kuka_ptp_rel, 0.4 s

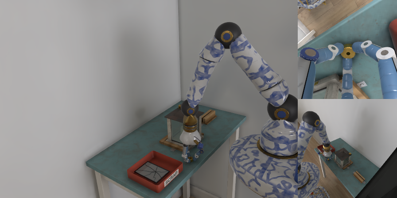R joints -8 33 13 129 -21 20 10, 390 119 15, 0 0 -100, 87 48 0, 18, tips 0 -15 146, 16 9 146, -15 9 146. Torso joints 537. Base. Camera -167 1001 773, 61 -69 -40, -77 -64 -7

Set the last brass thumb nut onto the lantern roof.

PTP_REL {A1 3.08, A2 -2.00, A3 3.49, A4 0.21, A5 -1.58, A6 2.53, A7 -6.57}
GRIP(2.9)
SET_index({index_x -1.0, index_y 0.0, index_z -0.1})
SET_middle({middle_x 1.1, middle_y -0.5, middle_z -0.1})
